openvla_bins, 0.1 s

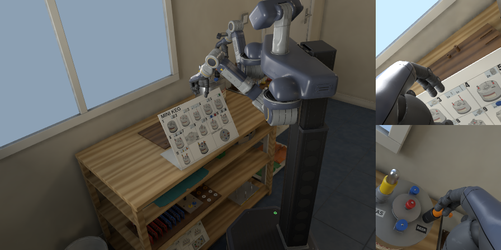R 210 -417 1866, 8 85 52, -56 -40 73, 70, tips 14 5 124, 24 89 125, 6 90 125, -10 40 66, -22 39 59. L 67 -158 1504, 9 85 52, 70 32 -64, 44, tips 14 -18 124, 24 -76 125, 7 -77 125, -10 -40 66, -22 -39 59. Base. Camera 979, -8 -85 -52

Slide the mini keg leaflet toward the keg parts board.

done
